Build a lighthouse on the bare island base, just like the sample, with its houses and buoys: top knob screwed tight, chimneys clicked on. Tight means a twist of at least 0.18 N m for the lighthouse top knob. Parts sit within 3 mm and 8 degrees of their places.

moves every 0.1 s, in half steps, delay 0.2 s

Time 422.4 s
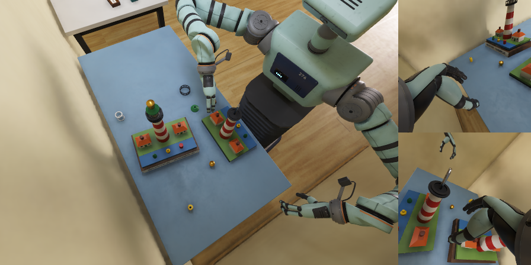C567 R519650347514599499496499400065t513502605i518578606m503580605e496619442 L587662257481589541590499543055t513493605i518426606m503426605e685643269

R438514562497532483500t500503500i500497500 L458518490496496499500t500499500i500501500m500501500
R440514563495532482500t500500499i500499500m500498500 L452520489496496499500i500501500
R441514561495530482500t500503500i500498500 L444522490494494498500i500501500
R446514557494528484500t499500500i500499500 L429526490491492496500t500496500i500503500m500502500
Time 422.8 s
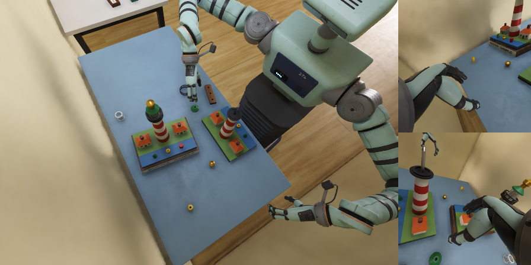C567 R503654362528595490469499405063t513502604i518577605m503578605e507613464 L577667254481590538589499545055t513495604i518427605m503427605e674647265

R452512552494526488500t499500500m500499500 L418530489488490496500t500498500i500502500
R464508538496520492500t500499500m500499500 L406530491483490493500t500496500i500503500e400532494
R477504526497512493500 L400530497480488491500t501500500i500501500e386528499
R490500515 L395528500478488490500t500499500m500501500
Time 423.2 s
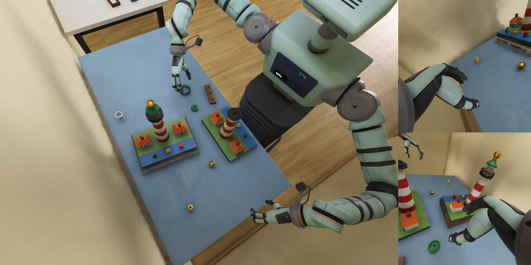C567 R493657372535591480452500412061t512503604i518576605m503577605e513607470 L563673251482593533587499549051t513492605i518429605m503428605e661651263

R498498506500502500500 L394526502479490488500i500501500m500502500
L393524504479492488500t500496500i500503500
L393522504478496490500t500498500i500502500m500502500
L393518504480504491500t500496500i500503500
